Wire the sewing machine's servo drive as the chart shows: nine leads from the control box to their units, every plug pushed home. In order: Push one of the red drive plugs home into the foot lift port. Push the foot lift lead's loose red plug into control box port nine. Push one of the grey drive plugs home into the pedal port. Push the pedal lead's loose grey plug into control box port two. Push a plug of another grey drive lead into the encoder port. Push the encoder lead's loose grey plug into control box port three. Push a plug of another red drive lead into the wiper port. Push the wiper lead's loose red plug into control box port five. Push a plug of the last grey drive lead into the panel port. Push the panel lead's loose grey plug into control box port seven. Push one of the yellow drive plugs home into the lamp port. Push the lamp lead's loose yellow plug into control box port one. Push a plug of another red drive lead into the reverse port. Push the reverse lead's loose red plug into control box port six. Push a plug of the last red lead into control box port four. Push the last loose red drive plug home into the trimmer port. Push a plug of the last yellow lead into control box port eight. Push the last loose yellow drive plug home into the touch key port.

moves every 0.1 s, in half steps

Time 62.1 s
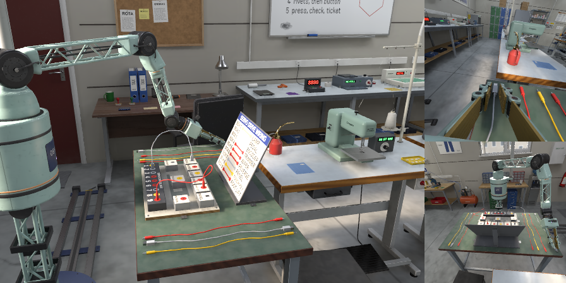C519 R510682764585549521524500403024e409532710

hold
hold
hold
hold
hold
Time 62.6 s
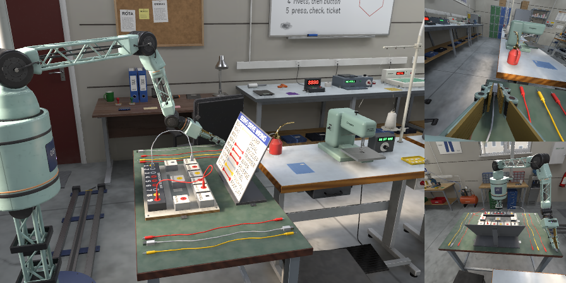C519 R510682764584550521524500403014e409532710

R500492498
R498478494500502502500
R491450481504508508500
R480428463507514516500
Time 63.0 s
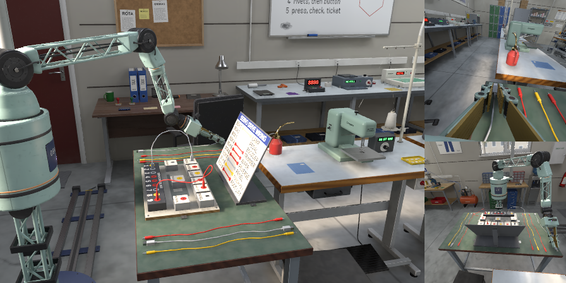C519 R509677763584551520522502402014e409526709

R469420446509518523500
R462426434512522527500
R458434428514526529500
R453440427514526531500
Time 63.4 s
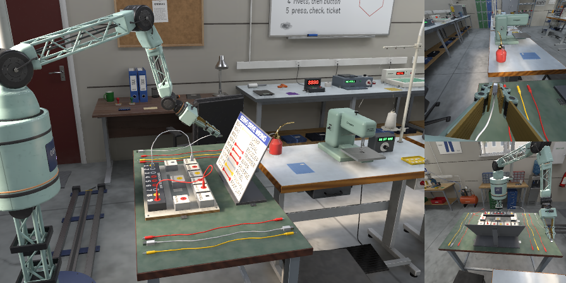C519 R501661750576563515507515401014e408499703

R453444427512526531500
R453448427512526531500
R455452425512526531500
R455452425512526529500
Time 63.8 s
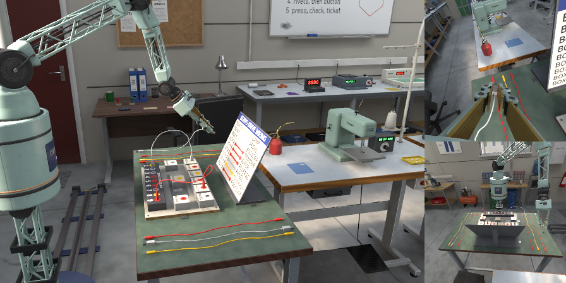C519 R491650734564576511486526404014e407476693

R457454426514526529500
R457456426514526529500
R459460424514526529500
R457460422514526531500
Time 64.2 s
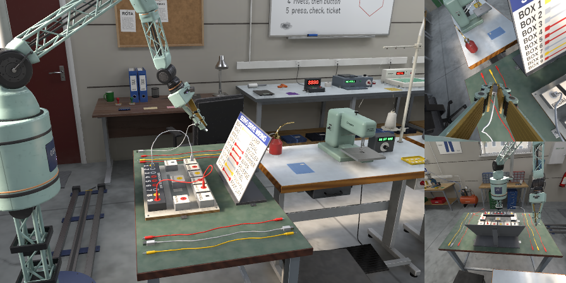C519 R482640719551585509463532413014e407459679

R457462420514524531500
R455466419514522531500
R453472419516522531500
R451476419518520533500
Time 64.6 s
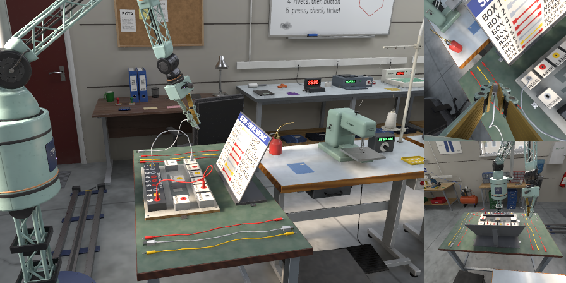C519 R473632703535593513442532425014e408444663

R451486417518518533500
R447496417518518533500
R449506423520520531500
R447520423518520531500
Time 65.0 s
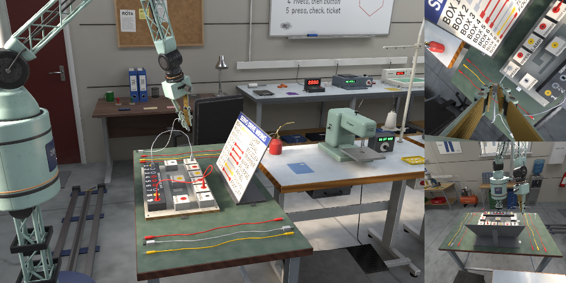C519 R464629686517596522426527438014e412438646

R452526431518522529500
R456536437518522529500
R458546442518524529500
R463556448518524529500
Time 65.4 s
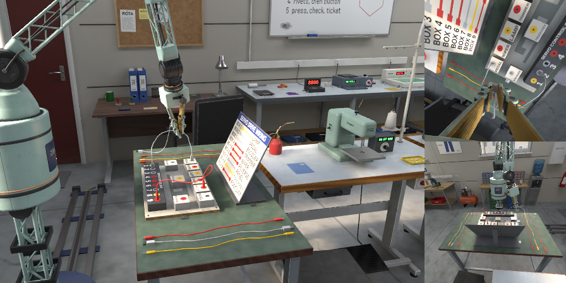C519 R455634674504595531414519453014e423442633

R469566458518524527500
R474574466516522527500
R482582475515522523500
R489582483513518519500
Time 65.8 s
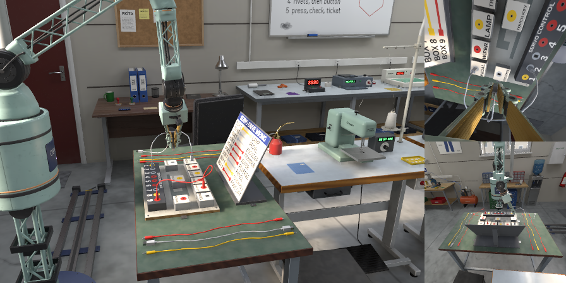C519 R449648666492590543405506471014e440459623

R495566490509512511500
R498546496504506504500
R500526498500504500500
R500514500
